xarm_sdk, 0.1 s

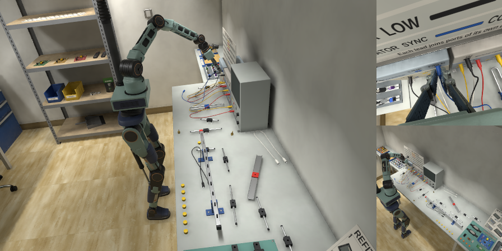R 620 385 188, 49 1 -87, 1 -100 0, 14. Base. Camera 342 -1589 994, -1 84 -55, 99 -6 -10
arm.set_servo_cartesian([619.6, 385.0, 188.1, -179.7, -29.2, 0.5])
arm.set_gripper_position(84)
base.move(0.0, 0.0, 0.0)

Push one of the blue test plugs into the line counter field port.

arm.set_servo_cartesian([617.4, 384.7, 189.1, -179.8, -29.0, 0.5])
arm.set_gripper_position(159)
base.move(-0.2, -0.1, 0.0)
